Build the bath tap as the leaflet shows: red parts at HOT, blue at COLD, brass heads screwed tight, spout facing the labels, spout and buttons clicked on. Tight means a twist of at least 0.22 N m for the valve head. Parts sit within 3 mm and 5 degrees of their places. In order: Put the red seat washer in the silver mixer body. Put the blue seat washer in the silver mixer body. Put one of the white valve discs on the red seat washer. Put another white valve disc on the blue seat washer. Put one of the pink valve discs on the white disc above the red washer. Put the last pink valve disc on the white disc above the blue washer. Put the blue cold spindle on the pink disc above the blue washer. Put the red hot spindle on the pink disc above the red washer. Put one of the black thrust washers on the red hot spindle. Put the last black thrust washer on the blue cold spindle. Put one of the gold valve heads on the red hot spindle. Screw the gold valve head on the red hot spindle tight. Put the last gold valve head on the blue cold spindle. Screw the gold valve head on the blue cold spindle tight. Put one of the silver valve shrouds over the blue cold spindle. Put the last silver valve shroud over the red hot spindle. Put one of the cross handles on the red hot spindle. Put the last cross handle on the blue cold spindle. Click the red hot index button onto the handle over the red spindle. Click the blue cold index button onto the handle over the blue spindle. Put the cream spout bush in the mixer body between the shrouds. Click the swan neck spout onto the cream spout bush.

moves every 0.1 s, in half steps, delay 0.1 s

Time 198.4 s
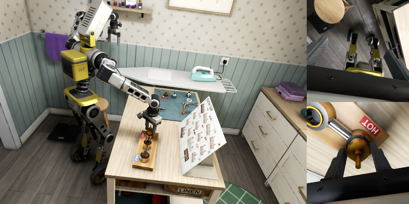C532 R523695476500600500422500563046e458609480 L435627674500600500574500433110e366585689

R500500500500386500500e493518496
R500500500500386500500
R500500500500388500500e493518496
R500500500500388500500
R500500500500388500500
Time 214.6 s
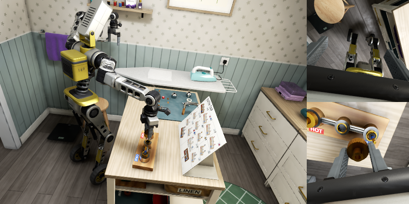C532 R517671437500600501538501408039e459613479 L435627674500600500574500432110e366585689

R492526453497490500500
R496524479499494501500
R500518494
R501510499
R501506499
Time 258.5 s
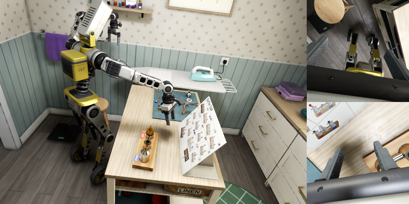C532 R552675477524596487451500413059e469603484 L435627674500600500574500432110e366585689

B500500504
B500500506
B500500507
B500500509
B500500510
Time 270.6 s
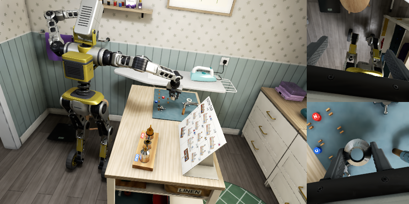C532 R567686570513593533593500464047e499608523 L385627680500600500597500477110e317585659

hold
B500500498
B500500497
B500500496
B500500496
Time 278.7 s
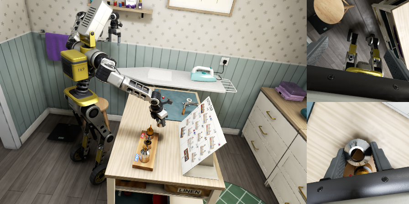C532 R539686486528593522562500422047e457608479 L437627673500600500573500432110e367585689

R495476494500494500500
R489456488500486500500
R480452478500476500500
R471460472503468500500
R468470469503464500500
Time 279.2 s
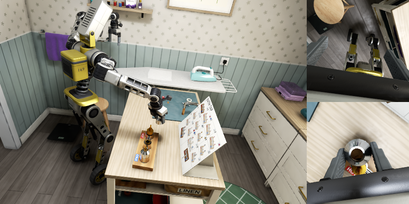C532 R535677482524593527574500433047e453608479 L437627673500600500573500432110e367585689

R469478466500464500500
R469484466500464500500
R469488466500464500500
R467494468500462500500
R470498468499464501500
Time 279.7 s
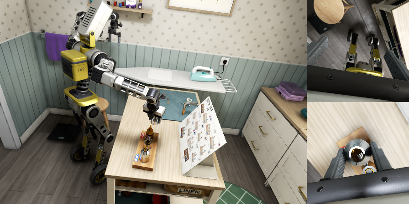C532 R526673473514593534592500462047e451611478 L437627673500600500573500432110e367585689

R474502472499470501500
R481508480500478500500
R486512485500484500500
R492514491499490501500
R496512496
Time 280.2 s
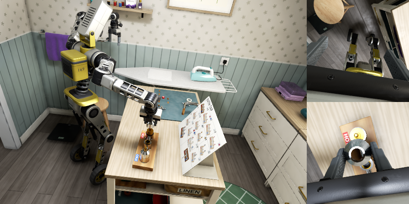C532 R522674468507593535598500480047e452613478 L437627673500600500573500432110e367585689

R499508499
R500506500
hold
hold
R500500500
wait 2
R504502516
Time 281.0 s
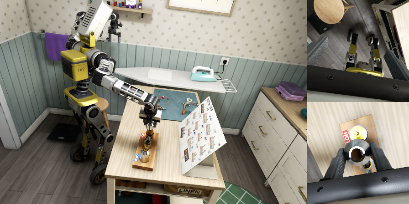C532 R521676468507593535598500481047e453614478 L437627673500600500573500432110e367585689

R507506534501500499500
R510514540
R509522536
R506532524
R503540509
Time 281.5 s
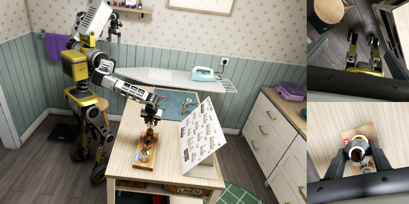C532 R523679475507593535598500481047e452614478 L437627673500600500573500432110e367585689

R500542500
R500536500
R501526501e501514499
R500516500e499514499
R499512499
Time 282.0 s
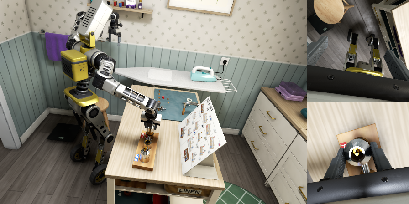C532 R524689477507593536598500481047e453619477 L437627673500600500573500431110e367585689

R499514499
R500518500
R500520500
R500518500
R500512500
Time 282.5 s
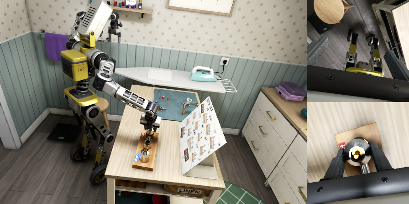C532 R523694477507593536598500481047e454621477 L437627673500600500573500432110e367585689

R500506500
R500504500500500500510
R500502500500500500507
hold
hold
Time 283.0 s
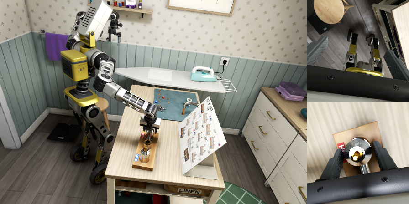C532 R523695477507593536598500481054e454621477 L437627673500600500573500432110e367585689

hold
hold
R500478500
R500456500
R500446500
R501444501
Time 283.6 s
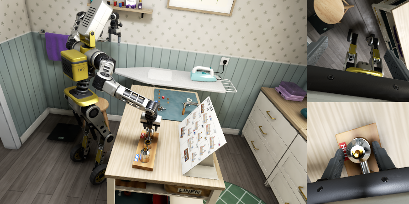C532 R524688477507593535598500481054e453618477 L437627673500600500573500432110e367585689

R504446513500502500500
R507452531500506500500
R519470561499516501500
R531488589499524501500
R538502602500526500500e513484505
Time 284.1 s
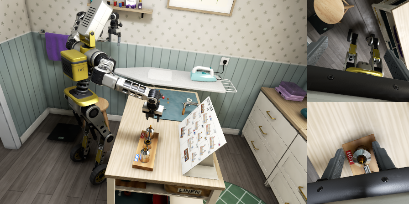C532 R527678489510594533595500470054e452610478 L437627673500600500573500432110e367585689

R539510603500526500490e524488505
R542512600500528500500e538484508
R545514601499528501500e549482512
R548516598499528501500
R549516596500528500500
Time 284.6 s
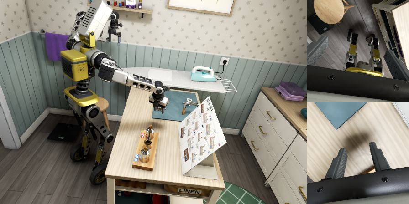C532 R539681516517594529585500448044e464606481 L437627673500600500573500432110e367585689

R552516594500528500500
R556516592500528500500
R559516593500528500500e582520532
R561516588499530501500e582534535
R564516586499530501500e584550540
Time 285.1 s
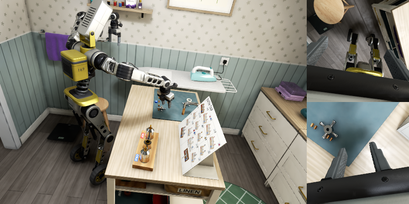C532 R554686541523595522569500428044e485609490 L437627673500600500573500432110e367585689

R565516584500528500500
R569514583499528499500
R571516582497528500500
R574516579499528501500
R575516578500528500500
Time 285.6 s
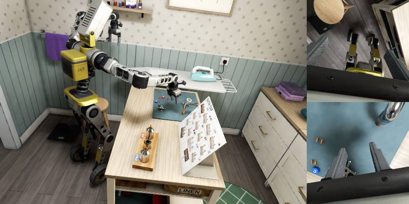C532 R573690563527595515548500412044e506629505 L437627673500600500573500432110e367585689

R578516575500528500500
R581518572500528500500
R578522566500526500500
R570524558499522499500
R552524541499516499500
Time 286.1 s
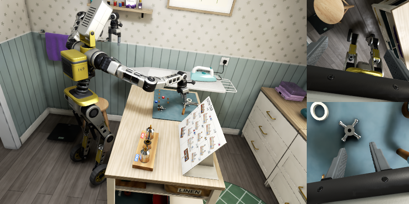C532 R591695580528596509528501404044e516642529 L437627673500600500573500432110e367585689

R536520527499510499500
R521516511499506499500
R511510506
R506508500
R503506500
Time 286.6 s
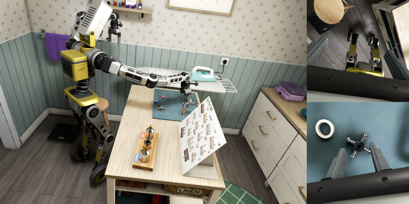C532 R598700585529596506521500402044e519644546 L437627673500600500573500432110e367585689

hold
hold
hold
R500518500
R501536499500498500500
R500542500
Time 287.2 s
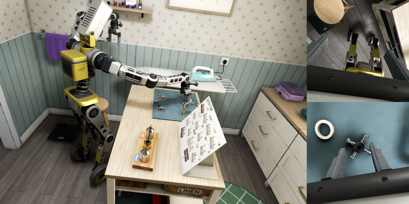C532 R598703585529596506521500402044e519646547 L437627673500600500573500432110e367585689

R500534500
R500524500
R500516500
hold
R500502500
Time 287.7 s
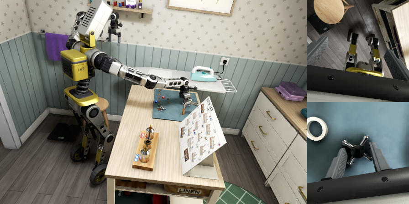C532 R598710585529596506521500402044e518648549 L437627673500600500573500432110e367585689

R500500500500500500481
hold
hold
hold
hold
hold
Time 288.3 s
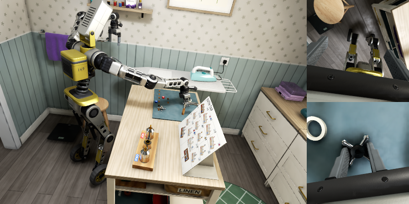C532 R598710585529596506521500402035e518648549 L437627673500600500573500432110e367585689

R493476496500496500500
R485452487500492500500
R466444466500482500500
R444450451501470501500
R433460440501462501500
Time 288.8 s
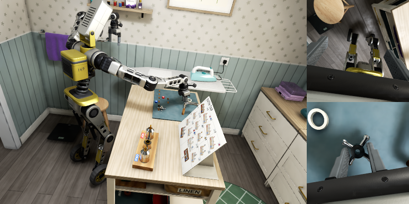C532 R591700579528595510534500406035e517644532 L437627673500600500573500432110e367585689

R431468438501460501500
R433474437499460501500
R436476437499462501500
R439480434501462501500
R440482433501460501500
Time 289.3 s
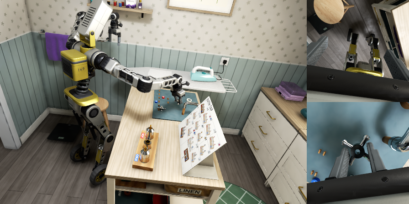C532 R575693564524596518562499422035e509634510 L437627673500600500573500432110e367585689

R441482432500460500500
R443482430500462500500e446432452
R446480430501462501500
R447480429501462501500
R450482426499462501500
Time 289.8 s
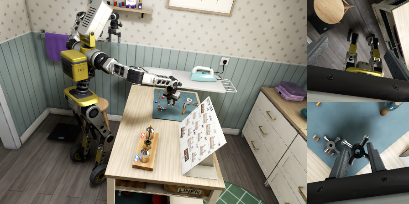C532 R560688546516595526586500448035e495615495 L437627673500600500573500432110e367586689

R452482425499462501500
R453482426500462500500
R453482423500460500500
R454482422500460500500
R459482421500462500500e455498479
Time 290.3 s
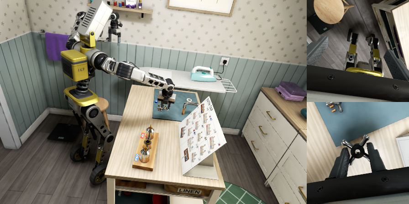C532 R547684526506596529598500482035e481606488 L437627673500600500573500432110e367585689

R460482419499462501500e460504480
R460482419499462501500e464502485
R462482418500462500500
R465482415500460500500
R467482415499460501500
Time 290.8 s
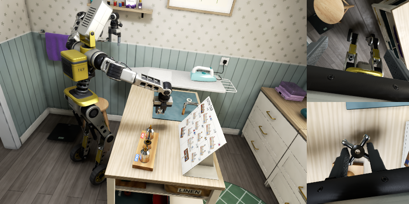C532 R536679504496596529599499516035e470606483 L437627673500600500573500432110e367585689

R469484414499462501500
R470486413500462500500
R472490414500462500500
R477496423500466500500
R482502437497474500500
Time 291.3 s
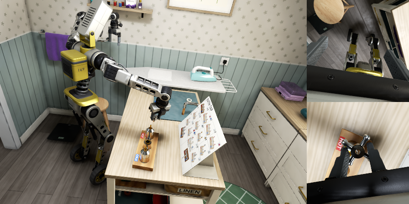C532 R528675481486595526587500549035e467607482 L437627673500600500573500432110e367585689

R490508457497482500500
R494510473500488500500
R496508487500494500500
R499508496
hold
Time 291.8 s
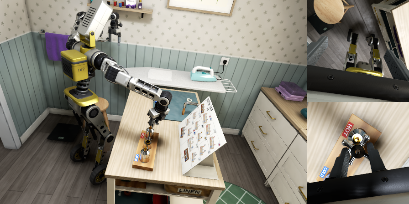C532 R526678472483596523580500560035e468609482 L437627673500600500573500432110e367585689

R501502499
hold
R500500500
R500500500500498500500
R500500500
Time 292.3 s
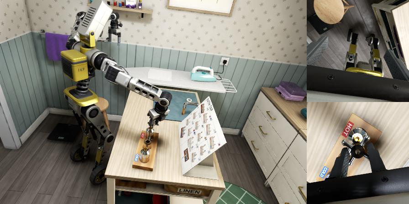C532 R526678472483596523580500560035e469609482 L437627673500600500573500432110e367585689

R500500500500500500500
R499500501
R491504511
R485508519
R485512519
R490514512
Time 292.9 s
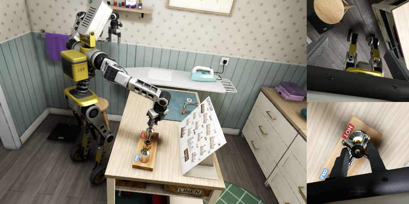C532 R524679475483596523580500560035e466608481 L437627673500600500573500432110e367585689

R496512507
R499510501
R500512500
R501516499
R500520500
